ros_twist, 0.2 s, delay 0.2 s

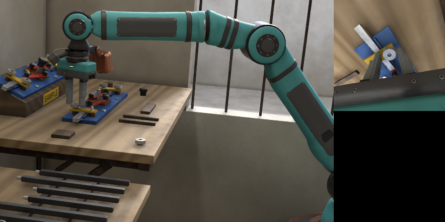R 909 355 54, 0 0 -100, 97 -23 0, 35. Camera 250 1839 447, 24 -94 -24, -96 -26 7

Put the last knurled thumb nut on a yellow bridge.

twist: {linear: {x: -0.160, y: 0.098, z: 0.019}, angular: {x: 0.00, y: 0.00, z: 1.15}}
gripper: {position: 0.035}
